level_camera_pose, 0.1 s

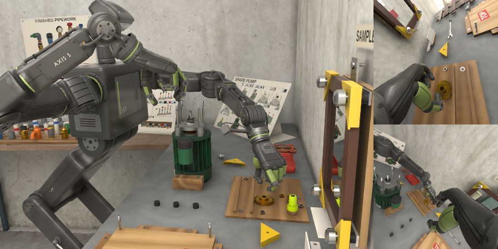R -60 143 826, 10 97 23, 96 -15 23, 43, tips 15 18 124, 24 75 125, 6 76 126, -10 40 66, -22 40 60. L 207 439 898, 0 100 0, -29 0 96, 22, tips 16 -21 106, 17 -73 107, 6 -44 74, -10 -40 66, -22 -39 60. Base. Camera 487, -1 25 97, 100 5 0
R485536456510597523596485523043t500500500i500500500m500500500r500500500l500500500 L552610475500600500471500596022t500500500i500500500m500500500r500500500l500500500 B500500500

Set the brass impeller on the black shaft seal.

R485536456510597523596485523042 L552611475500600500471500596023l501500499
